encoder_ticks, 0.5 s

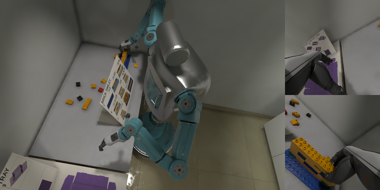R joints 61 123 -126 117 -53 -19 150, 135 -570 86, 0 1 -100, 88 -47 0, 26, tips 15 25 124, 21 66 125, 3 66 125. L joints 50 52 -42 130 41 -93 55, 463 233 243, 0 0 -100, -100 0 0, 96, tips 15 12 123, 21 -106 124, 4 -106 125. Torso joints 312. Base. Camera 525 556 1232, -28 -48 -83, -93 35 11
2746,3447,613,3379,1442,1834,3752,26,15,25,124,21,66,125,3,66,125,2619,2642,1570,3526,2518,990,2678,96,15,12,123,21,-106,124,4,-106,125,312,0,0,2048

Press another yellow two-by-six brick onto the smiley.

2780,3442,583,3364,1414,1836,3763,11,16,43,119,21,54,122,4,60,123,2621,2639,1569,3526,2517,988,2679,96,15,12,123,21,-106,124,4,-106,125,312,0,0,2048
